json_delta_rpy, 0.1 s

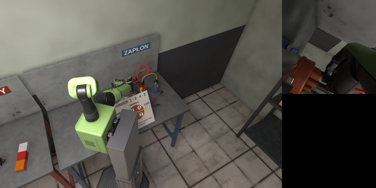R 26 -724 149, -99 -5 -15, 5 -100 1, 8, tips 7 37 123, 22 60 125, 3 60 125, -10 43 56. Base. Camera -330 430 1348, 18 -64 -75, -96 -27 -1

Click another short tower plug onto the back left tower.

{"arm": {"position": {"x": -1.1, "y": 0.5, "z": -1.4}, "grip": 0.00}}
